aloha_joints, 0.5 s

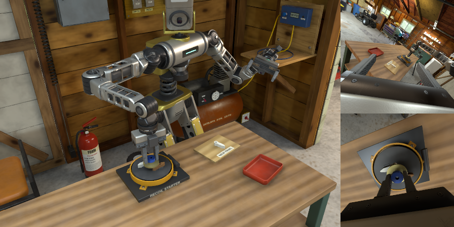R joints 49 91 -51 96 -90 88 -155, 355 -516 84, 0 0 -100, 35 94 0, 31. L joints 21 32 -2 118 -78 65 -22, 431 108 236, 28 -96 -7, -90 -29 32, 110. Torso joints 409. Base. Camera 1015 -1079 745, -61 62 -49, 73 69 -4
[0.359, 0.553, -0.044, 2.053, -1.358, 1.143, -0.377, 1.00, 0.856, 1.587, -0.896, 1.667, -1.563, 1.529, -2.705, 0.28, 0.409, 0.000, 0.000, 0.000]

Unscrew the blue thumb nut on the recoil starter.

[0.359, 0.552, -0.044, 2.053, -1.358, 1.143, -0.376, 1.00, 0.856, 1.587, -0.896, 1.667, -1.563, 1.529, -2.691, 0.42, 0.409, 0.000, 0.000, 0.000]
